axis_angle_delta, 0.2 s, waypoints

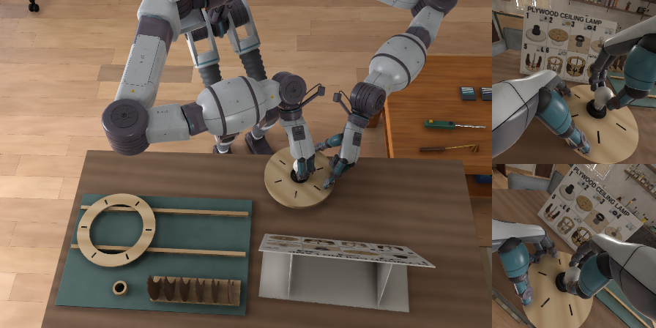R 637 -40 124, 0 0 -100, 97 -23 0, 35, tips 21 33 153, 34 87 154, 9 89 154. L 652 30 71, -13 -63 -77, -98 21 0, 80, tips 22 13 152, 22 -120 155, 8 -54 93. Base. Camera 1276 -447 1394, -48 17 -86, 40 91 -4

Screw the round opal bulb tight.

right position: 0.0 0.0 -0.1; rotation: -0.80 -0.60 -0.10 0.1; gripper: 2.0; thumb: 0.3 1.1 -0.2; index: -0.1 -0.6 -0.1; middle: 0.0 -0.6 -0.2
left position: 0.0 0.0 -0.4; rotation: 0.28 0.96 0.04 1.0; gripper: 8.0; thumb: 0.0 -0.1 0.0; index: -0.2 0.0 0.0; middle: 0.0 0.0 0.0
base: 0.0 0.0 0.0
